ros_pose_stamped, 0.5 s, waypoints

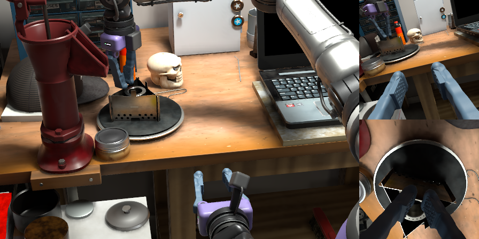R 439 -639 103, 0 0 -100, -62 -78 0, 9. L 298 -290 63, 0 -100 0, -100 0 0, 35. Camera 450 561 701, -10 -86 -51, -99 13 -3
right_pose: {position: {x: 0.4386, y: -0.6388, z: 0.1034}, orientation: {x: -0.944, y: 0.330, z: 0.001, w: 0.000}}
right_gripper: {position: 0.0088}
left_pose: {position: {x: 0.2978, y: -0.2898, z: 0.0628}, orientation: {x: 0.502, y: -0.499, z: 0.499, w: 0.500}}
left_gripper: {position: 0.0350}

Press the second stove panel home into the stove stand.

right_pose: {position: {x: 0.4385, y: -0.6388, z: 0.1071}, orientation: {x: -0.944, y: 0.330, z: 0.000, w: 0.001}}
right_gripper: {position: 0.0002}
left_pose: {position: {x: 0.2978, y: -0.2896, z: 0.0628}, orientation: {x: 0.502, y: -0.499, z: 0.499, w: 0.500}}
